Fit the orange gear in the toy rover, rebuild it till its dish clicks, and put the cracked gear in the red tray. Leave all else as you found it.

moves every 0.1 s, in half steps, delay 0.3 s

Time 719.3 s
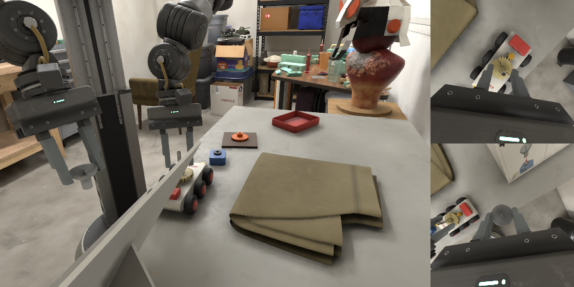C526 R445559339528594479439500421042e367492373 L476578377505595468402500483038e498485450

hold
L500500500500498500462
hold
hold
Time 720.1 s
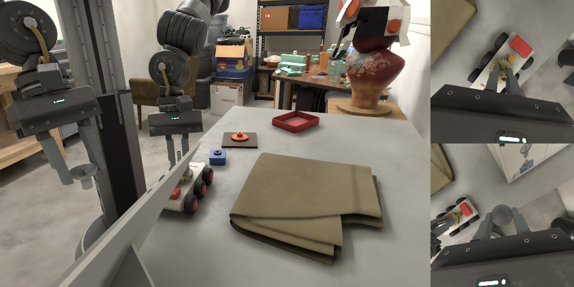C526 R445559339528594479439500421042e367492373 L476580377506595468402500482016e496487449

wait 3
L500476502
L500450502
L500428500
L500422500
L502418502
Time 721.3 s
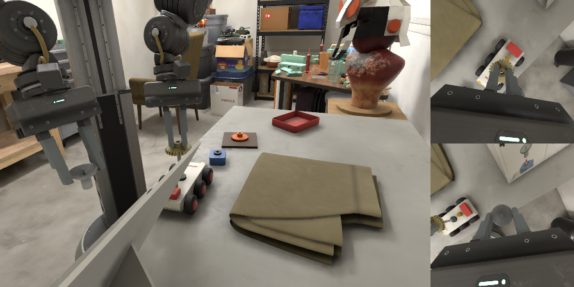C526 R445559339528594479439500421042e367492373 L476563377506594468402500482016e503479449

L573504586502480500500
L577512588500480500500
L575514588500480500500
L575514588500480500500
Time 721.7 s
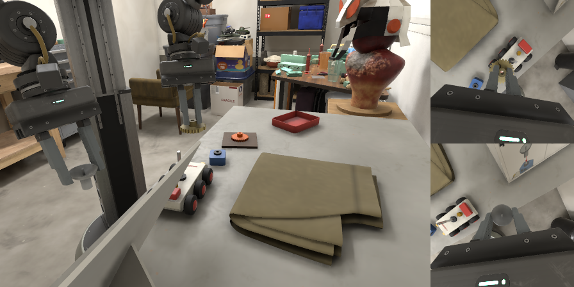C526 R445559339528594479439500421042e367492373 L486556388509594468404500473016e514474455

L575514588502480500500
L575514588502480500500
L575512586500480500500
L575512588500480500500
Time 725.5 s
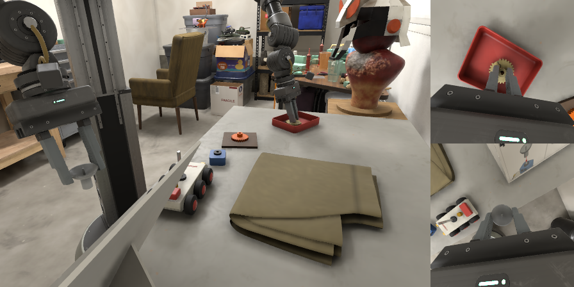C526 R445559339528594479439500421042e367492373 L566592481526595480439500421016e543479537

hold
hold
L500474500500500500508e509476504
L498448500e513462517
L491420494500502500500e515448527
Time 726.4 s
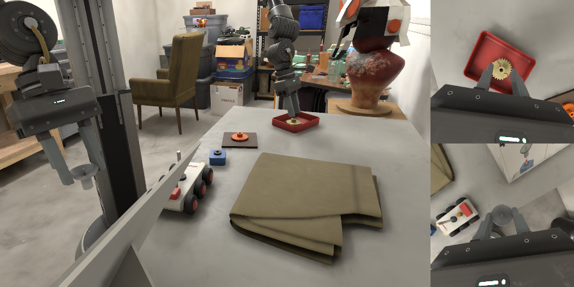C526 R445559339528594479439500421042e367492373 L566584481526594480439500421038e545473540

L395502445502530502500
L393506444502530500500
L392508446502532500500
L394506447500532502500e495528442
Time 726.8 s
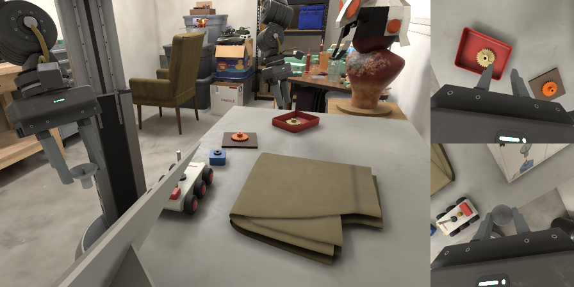C526 R445559339528594478439500421042e367492373 L552574474523595477428500430038e546470540

L396506449500530502500
L402504450500528500500
L413504455502524500500
L441502470502518500500
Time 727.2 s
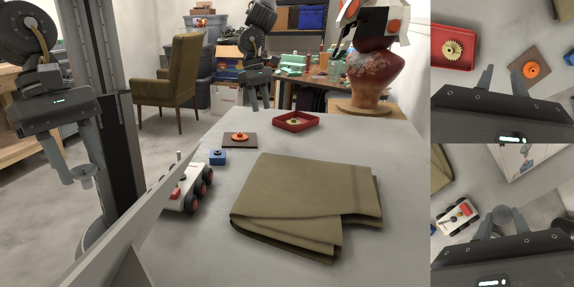C526 R445559339528594479439500421042e367492373 L531575463517595473415500447038e545476530

L467502483
L485500495500504500500
L490500498
L494500499
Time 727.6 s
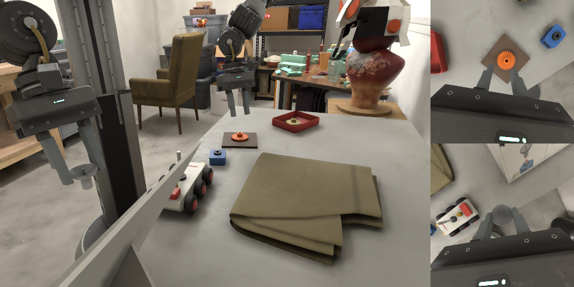C526 R445559339528594479439500421042e367492373 L514576455512595472408500462038e543482519

hold
hold
hold
hold
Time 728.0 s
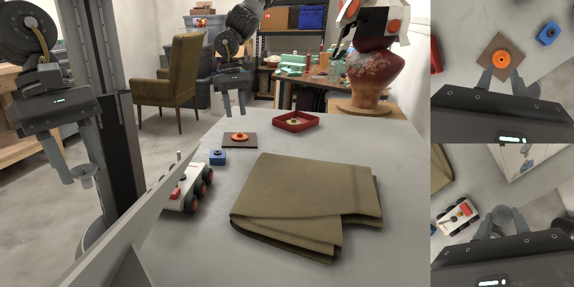C526 R445559339528594479439500421042e367492373 L512576454512595471407500463038e542482518

L505520493
L511542484500502502500
L512558480
L512560480
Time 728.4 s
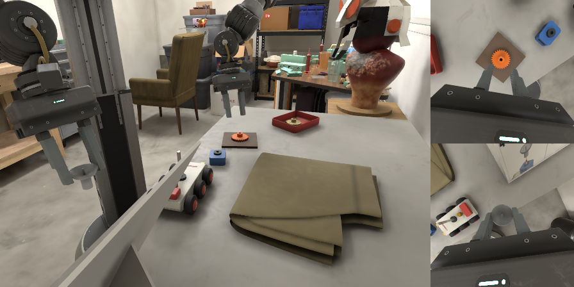C526 R445559339528594479439500421042e367492373 L512576454512595471407500463038e542482517

L507552483
L504536489
hold
L500504498
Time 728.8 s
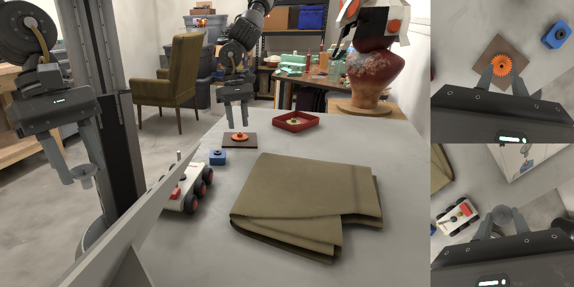C526 R445559339528594479439500421042e367492373 L514586450510595472407500464038e540487515

L500500500
hold
hold
L500500500500500500462
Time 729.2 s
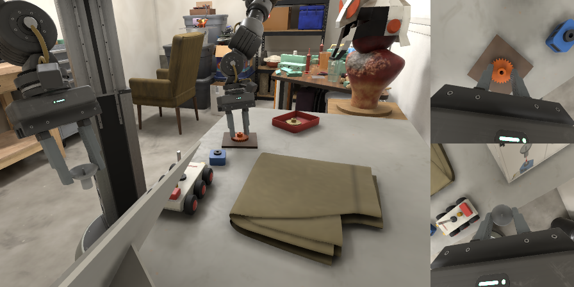C526 R445559339528594479439500421042e367492373 L514591449511595471407500464038e538490514

hold
L500500502
hold
hold
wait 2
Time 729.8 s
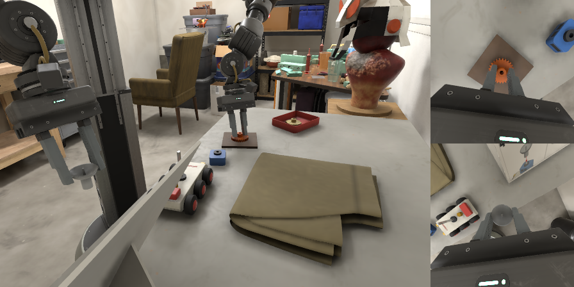C526 R445559339528594479439500421042e367492373 L514591449511595471407500464017e538490514

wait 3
L500474500
L500446498
L493420482
L482412466500502500500
L469414441500504500500e504466429
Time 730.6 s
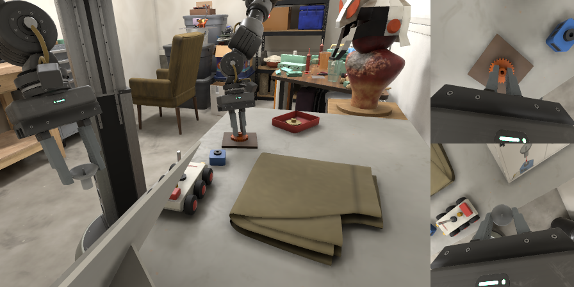C526 R445559339528594479439500421042e367492373 L514590449511595471407500464016e538489514

L458422423502506500500
L453432409502508498500
L449440405502508498500
L446452400500508500500
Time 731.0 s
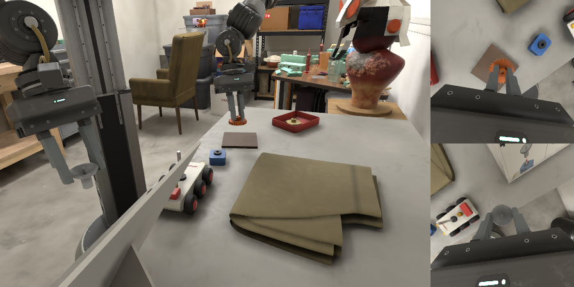C526 R445559339528594478439500421042e367492373 L512574443510595470406499465016e541483509

L445464397500508500500
L443478395500508500500
L443488393500508500500
L441494393500508500500
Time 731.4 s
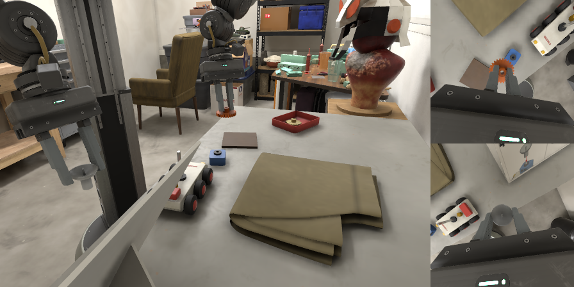C526 R445559339528594479439500421042e367492373 L502562425509595471405500470016e537479488

L441498393500508500500
L441498393498508500500
L443500395498508500500
L447508404498508500500
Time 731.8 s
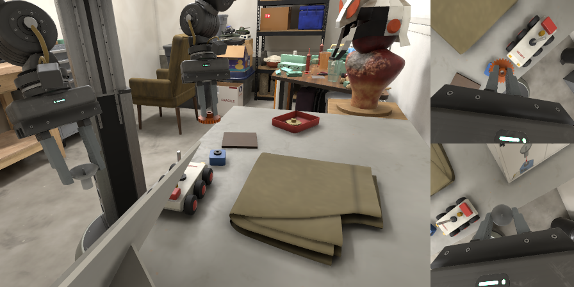C526 R445559339528594479439500421042e367492373 L491559404507595471403500475016e526478469

L457518418498506500500
L473524448498504500500
L488524477
L500516498
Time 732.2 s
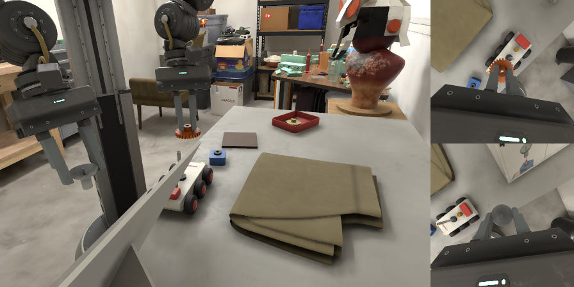C526 R445559339528594479439500421042e367492373 L480559383505595470402500481016e510477453

L504510503
L502504502
hold
hold
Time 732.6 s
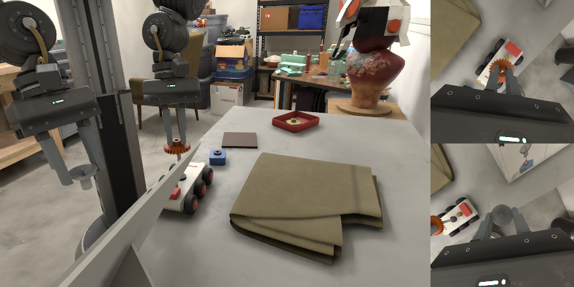C526 R445559338528594479439500421042e367492373 L476564377505595470402500483016e502478448

hold
hold
L502502500
L502506500
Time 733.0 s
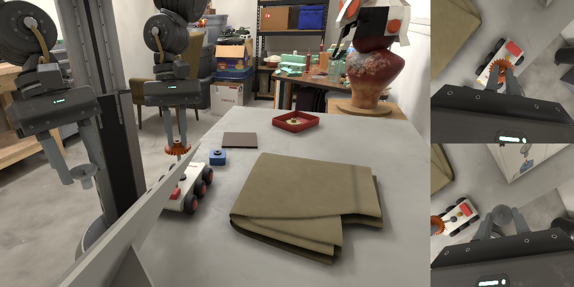C526 R445559339528594479439500421042e367492373 L476564377505595470402500483016e502478448

L500510500
L500510500
L500506500
hold
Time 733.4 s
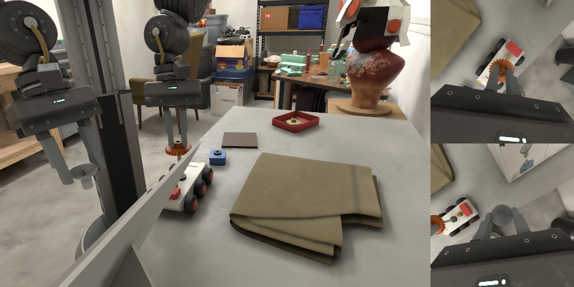C526 R445559339528594479439500421042e367492373 L476565377505595470402500482016e502479448

hold
L500500500
hold
L500508500
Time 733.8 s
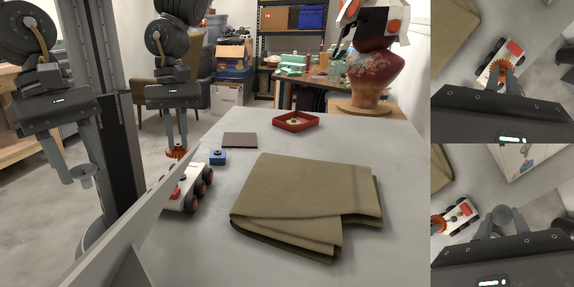C526 R445559339528594479439500421042e367492373 L476566377505595470402500483016e501479449

L500522500
L500536500
L500546500
L500548500
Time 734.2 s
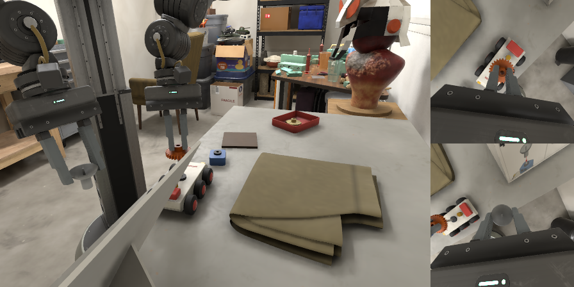C526 R445559339528594479439500421042e367492373 L476567377505595470402500482016e501480449

L500544500
L500534500
L500526500
L500514500
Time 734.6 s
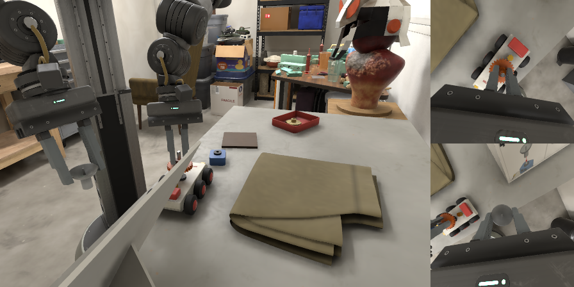C526 R445559339528594479439500421042e367492373 L476576377505595470402500482016e498484449

hold
hold
hold
L500500500500500500514
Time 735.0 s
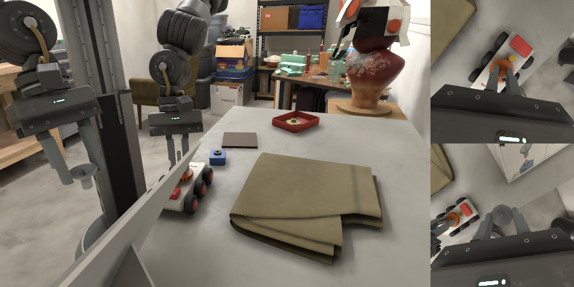C526 R445559339528594479439500421042e367492373 L476580377505595470402500483016e495486449

hold
hold
hold
hold
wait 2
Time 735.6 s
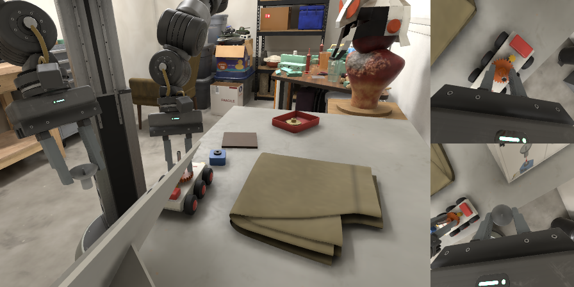C526 R445559339528594479439500421042e367492373 L476580377505595470402500483030e495486449

hold
L500474502500500500538
L500448502
L502422500
L505416505
L519430530500506500500
L533456561498512500500
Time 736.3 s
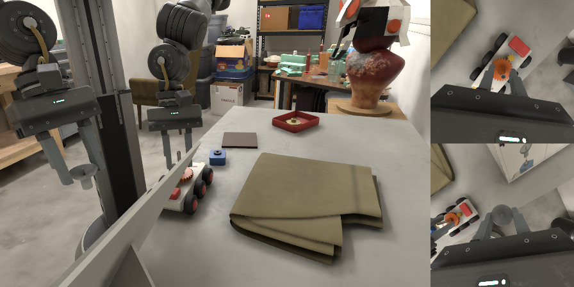C526 R445559339528594479439500421042e367492373 L476576377505595469402500482040e498484449

L548484587496516499500
L552504598496518499500
L551522602496518499500
L548534599496516501500
